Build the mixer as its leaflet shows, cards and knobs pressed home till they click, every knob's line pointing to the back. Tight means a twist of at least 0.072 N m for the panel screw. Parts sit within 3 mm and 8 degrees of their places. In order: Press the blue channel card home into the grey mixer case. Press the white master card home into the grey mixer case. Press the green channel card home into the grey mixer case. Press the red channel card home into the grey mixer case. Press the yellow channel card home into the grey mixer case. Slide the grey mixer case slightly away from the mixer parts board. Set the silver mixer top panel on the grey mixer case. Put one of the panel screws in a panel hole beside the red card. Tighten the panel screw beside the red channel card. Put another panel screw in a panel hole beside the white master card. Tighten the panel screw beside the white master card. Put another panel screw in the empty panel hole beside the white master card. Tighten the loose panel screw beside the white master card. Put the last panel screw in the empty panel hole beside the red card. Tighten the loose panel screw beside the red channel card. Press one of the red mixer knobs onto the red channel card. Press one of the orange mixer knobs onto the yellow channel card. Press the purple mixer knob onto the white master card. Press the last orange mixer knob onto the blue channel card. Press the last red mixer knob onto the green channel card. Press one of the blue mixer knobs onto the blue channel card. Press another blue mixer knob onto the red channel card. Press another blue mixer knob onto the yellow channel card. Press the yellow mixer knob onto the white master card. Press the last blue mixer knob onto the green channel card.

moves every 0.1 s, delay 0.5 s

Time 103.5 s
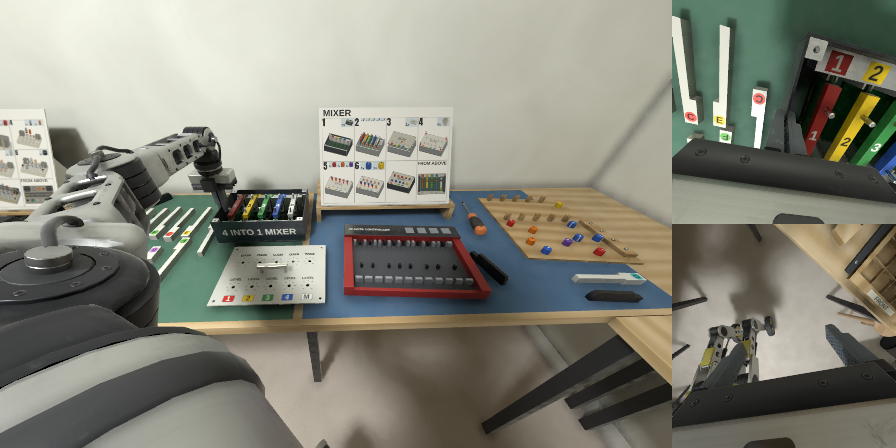C538 R616558207500600500577500436110e596522140 L408602394500600500600500503003e414543322 E540537

hold
L488500499
hold
hold
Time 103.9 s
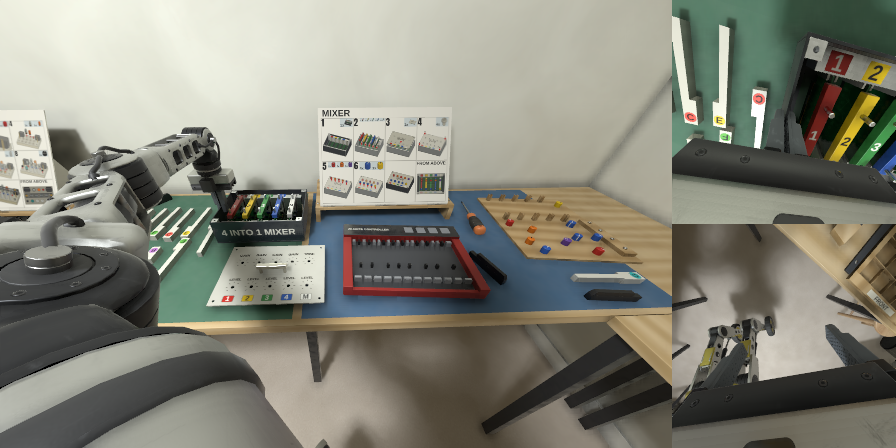C538 R616558207500600500577500436110e595522141 L408602394501600500600499503003e414543322 E540537

hold
L484500498
L480500498
L476500497
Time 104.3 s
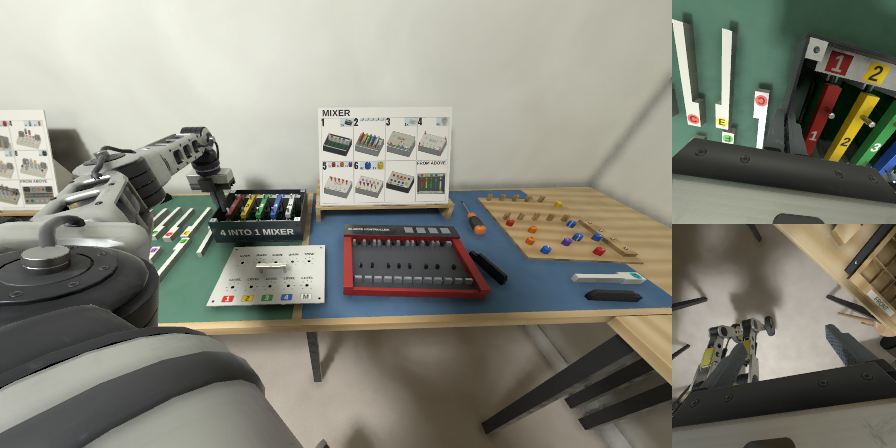C538 R616558207500600500577500436110e595522140 L407602394500600500600500502003e415543323 E540537

L474500497
hold
hold
L483499496
L488499496
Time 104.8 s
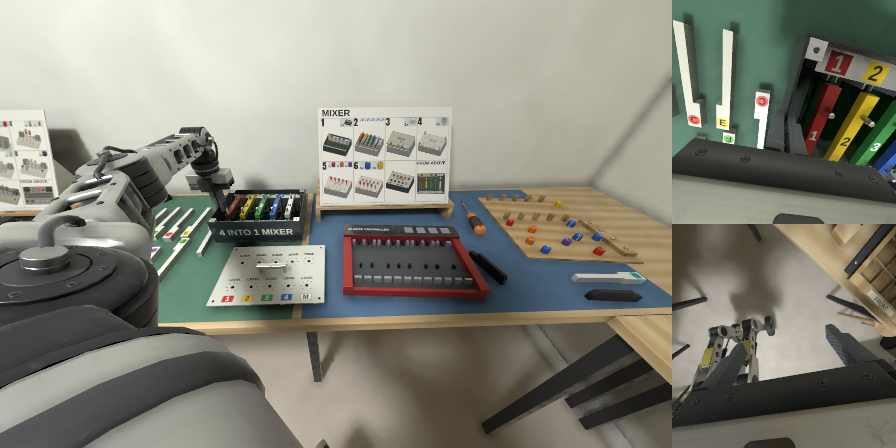C538 R616558207500600500577500436110e595522140 L406602394501600499600499502004e415543323 E540537

L493499496
L496499497
L496499497
R500500498 L497499497
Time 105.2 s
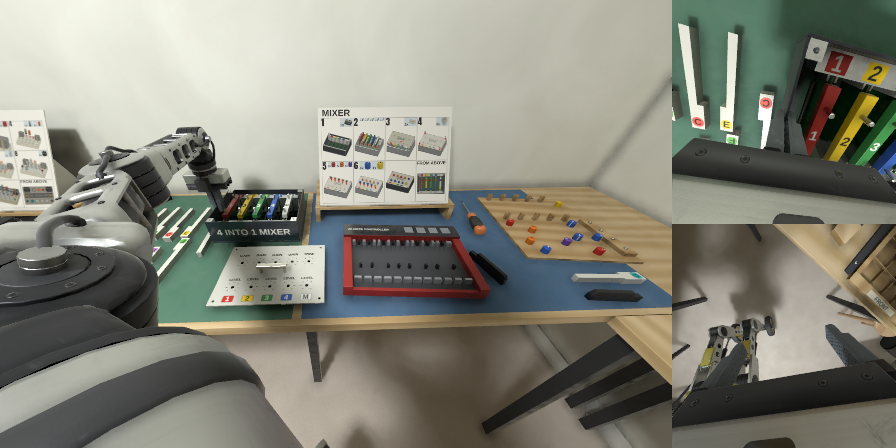C538 R616558207500600500577500436110e595522140 L404602394501600500600499502004e416543323 E540537

hold
hold
L500499499500500500500
hold
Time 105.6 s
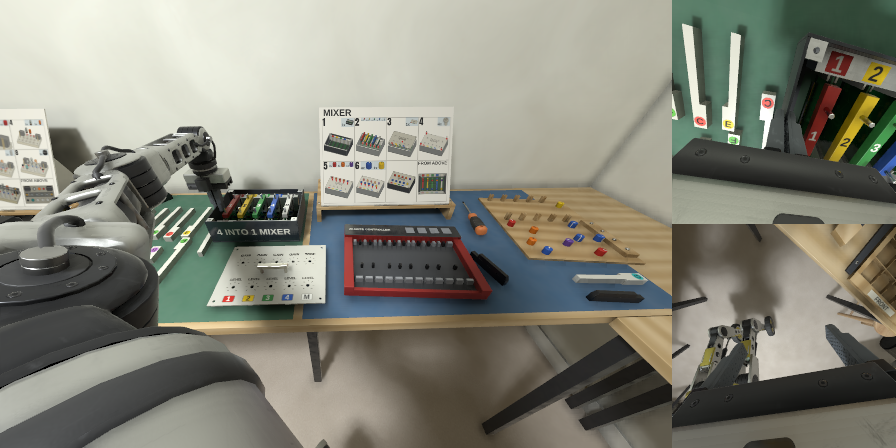C538 R616558207500600500577500436110e596522140 L405602394500600500600500502003e416543323 E540537

hold
hold
L500499500
hold
